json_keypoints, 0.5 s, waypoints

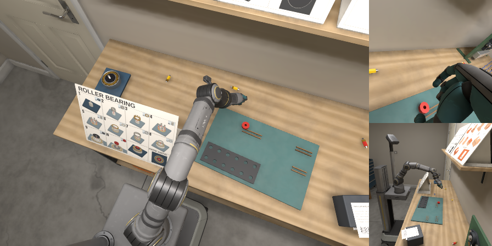R 601 -125 1052, 16 9 -98, 47 -88 0, 34, tips 13 8 92, 13 71 94, 5 36 62. Base. Camera 177 -140 1871, 32 18 -93, 37 -93 -5
{"arm": {"points": [582.6, -135.2, 1170.4, 588.5, -101.1, 1052.4, 613.9, -148.5, 1052.3], "thumb": [12.9, 7.5, 92.4], "index": [13.0, 71.5, 93.5], "middle": [5.4, 36.4, 62.3]}, "base": [0.0, 0.0, 0.000]}

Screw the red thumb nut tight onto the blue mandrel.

{"arm": {"points": [582.9, -134.7, 1170.3, 588.8, -100.8, 1052.3, 614.2, -148.2, 1052.2], "thumb": [13.0, 7.4, 92.8], "index": [13.1, 71.4, 93.6], "middle": [5.4, 36.4, 61.7]}, "base": [0.0, -45.9, 0.000]}
